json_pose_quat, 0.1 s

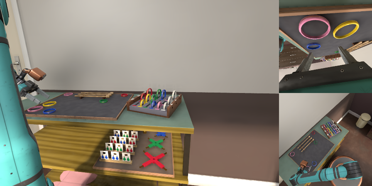R 550 138 68, -6 -75 -66, 100 -8 1, 83. Camera -340 -292 314, 95 -13 -27, -14 -99 -3
{"arm": {"position": [0.550, 0.138, 0.068], "rotation": [0.283, 0.671, 0.615, -0.302], "gripper": 0.083}}

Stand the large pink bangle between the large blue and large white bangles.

{"arm": {"position": [0.547, 0.182, 0.056], "rotation": [0.300, 0.653, 0.619, -0.316]}}
